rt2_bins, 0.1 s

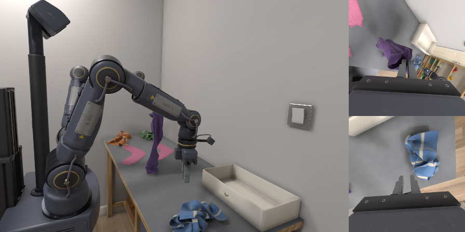R 456 -295 896, 0 0 -100, -26 -96 0, 18. L 497 134 1096, 30 -54 -78, 37 -69 62, 5. Base. Camera 94 -906 1231, 44 89 -14, 90 -44 4

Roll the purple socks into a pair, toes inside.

0 128 128 128 128 128 128 213 132 129 137 123 124 137 254 128 128 128
